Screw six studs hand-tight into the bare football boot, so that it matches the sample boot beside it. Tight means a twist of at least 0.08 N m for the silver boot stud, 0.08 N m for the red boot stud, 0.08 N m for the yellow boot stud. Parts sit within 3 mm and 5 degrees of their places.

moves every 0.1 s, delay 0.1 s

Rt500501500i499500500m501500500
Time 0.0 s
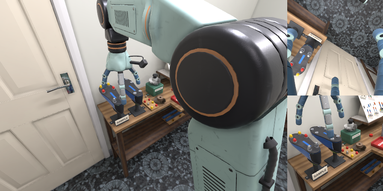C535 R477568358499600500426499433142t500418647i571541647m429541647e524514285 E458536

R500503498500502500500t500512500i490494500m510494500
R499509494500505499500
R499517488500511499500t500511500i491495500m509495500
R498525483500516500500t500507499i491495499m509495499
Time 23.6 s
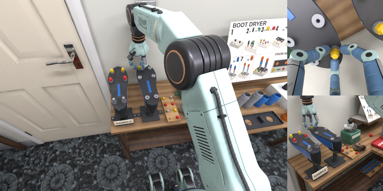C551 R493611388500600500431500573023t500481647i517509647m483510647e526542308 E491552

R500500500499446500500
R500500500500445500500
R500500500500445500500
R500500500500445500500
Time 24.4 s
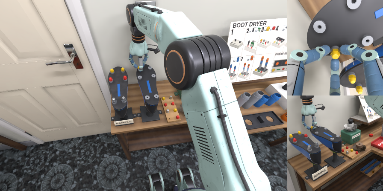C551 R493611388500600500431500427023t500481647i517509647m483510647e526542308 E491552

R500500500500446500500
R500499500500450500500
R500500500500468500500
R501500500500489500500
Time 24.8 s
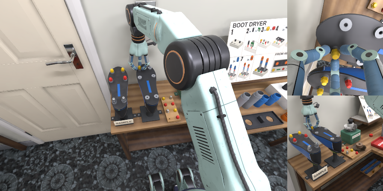C551 R492611388500600500504500400023t500481647i517509647m483510647e526542308 E491552

R500500500
hold
Rt500505500i496498500m506497500
hold
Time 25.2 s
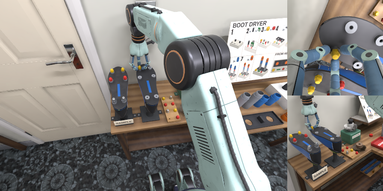C551 R493611388500600500514500401023t500481647i517509647m483510647e526542308 E491552

Rt500505500i495498500
Rt500505500i495498500m504498499
R501500500500501500500t500501499i499500499
R501500500500503500500t500505498i494497497m508495496
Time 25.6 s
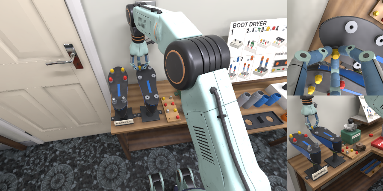C551 R492611388500600500514500401015t500485647i514508647m486508648e526542308 E491552

R500500500500508500500t500508495i489494493m514492492
R500500500500526500500t500511494i486492492m516491490
R500500500500544500500
R501500500500553500500t500510495m515491491
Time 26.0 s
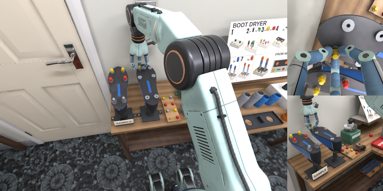C551 R493611388500600500496500400012t500486646i513507646m488507647e526542308 E491552

R501499500501555500500
R500499500501555500500
R500500500500556500500
R500500500500556500500
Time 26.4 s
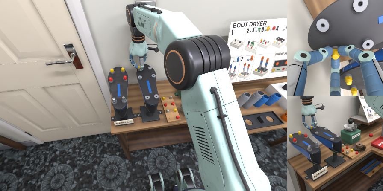C551 R493611388500600500425500434012t500487646i513507646m488507647e526542308 E491552

R500500500501555500500
R500499500501555500500
R500499500500556501500
R500500500500555501500
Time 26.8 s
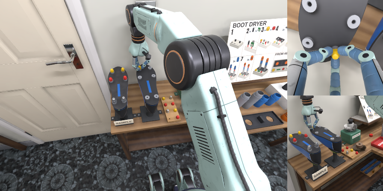C551 R493611388501600500401500511012t500486646i513507646m488507647e526542308 E491552

R500500500501555500500
R500500500501555500500
R500499500500556500500i486494493m513491492
R500499501500555500500
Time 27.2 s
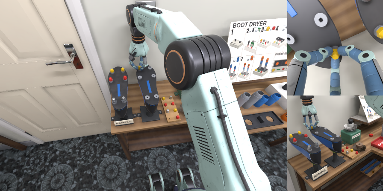C551 R493611388500600500442500581012t500486646i513506646m488507647e526542307 E491552

R500500501501555500500
R500500500501555500500
R500500500501556500500
R500500500500555500500
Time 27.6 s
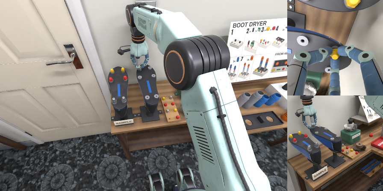C551 R493611388500600500520500598012t500486646i512506646m488506647e526542308 E491552

R500500500500551501500
R501500500501533500500
hold
hold
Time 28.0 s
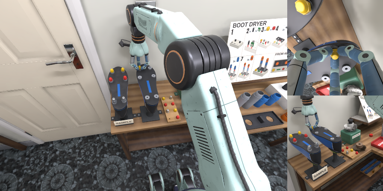C551 R493611388500600500578500563012t500486646i512506646m488506647e526542308 E491552

Rt500509496i489495494m512493493
Rt500506498i493497497m507495497
R500499501500499500500t500502499i498499499m503498499
R500500501500498500500t500499500i501501500m499501500
R500500500500494500500t500497500i503502500m498502500
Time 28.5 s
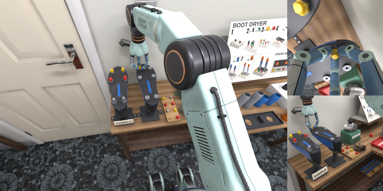C551 R493611388500600500578499562013t500485647i513507646m487506647e526542308 E491552

R500500500500487500500t500496499i504502499m497502499
R500500500499471500500i503502500
R500500500499455500500m497502500
R500500500499447500500t500499501
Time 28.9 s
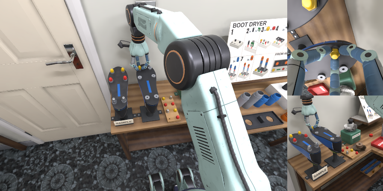C551 R493611388500600500561500579020t500481646i516509646m485508647e526542308 E491552

R500500500500445500500m499501500
R500500500500446500500
R500500500499446500500
R500500500499445500500
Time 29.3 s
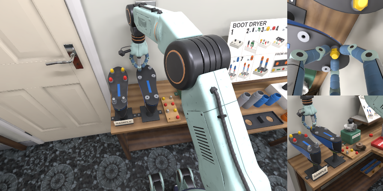C551 R493611388500600500486500599023t500480647i517509646m483509647e526542308 E491552

R500501500500445500500
R500500500500446500500
R500500500500446499500
R500500500499446499500
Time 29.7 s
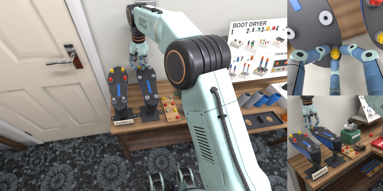C551 R493611388500600500418500557023t500480647i517509646m483509647e526542308 E491552

R500500500499446500500
R500500500499446500500
R500500500500446500500
R500500500500446500500
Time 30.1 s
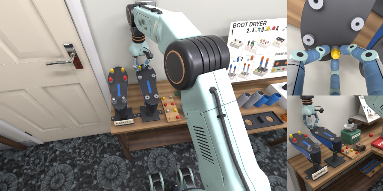C551 R493611388500600500402500480023t500480647i517509646m483509647e526542308 E491552

R500500500500445500500
R500500500500445500500
R500500500500446500500
R500500500500445499500
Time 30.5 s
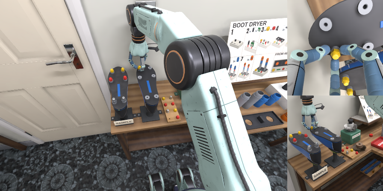C551 R493611388500600500447500415023t500480647i517509646m483509647e526542308 E491552

R500500500500450499500
R500500500499468500500
R500500500499489500500
R500500500500498500500
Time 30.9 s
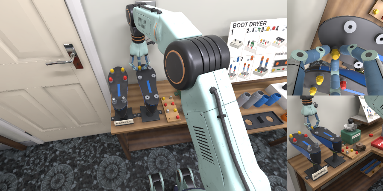C551 R493611388500600500513500401023t500480647i517509646m483509647e526542308 E491552

hold
hold
Rt500506500i496498501m505498500
R500500500500501500500
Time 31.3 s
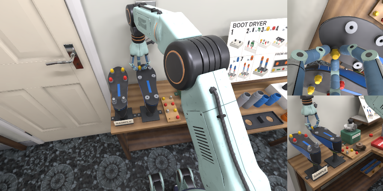C551 R493611388500600500515500401023t500480647i517509646m483509647e526542308 E491552

Rt500506500i496498500m505498500
R500500500500501500500t500506500i494497500m505497500
R500500500500502500500t500502499i498499499m502499499
R500500500500507500500t500506497i493496496m507496496
